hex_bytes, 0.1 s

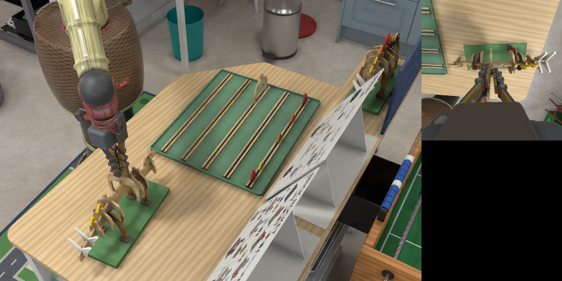R -280 957 858, 1 100 1, -43 1 -90, 5. Base. Camera 1171, -2 71 71, 100 3 0

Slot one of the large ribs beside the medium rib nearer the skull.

80280081B800800800FFE800800800
